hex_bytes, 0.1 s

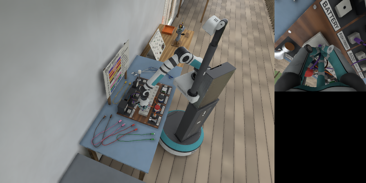R 107 1314 937, 0 100 0, 37 0 93, 0, tips 0 -7 144, 7 -3 144, 6 5 144, -1 9 144, -7 -3 144. Base. Camera 2196, 3 76 65, 100 -4 0

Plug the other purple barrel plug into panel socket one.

8047FE7F5800800800FA080073285A9027A588E8A78E888D7698E888D7007B388D800800800
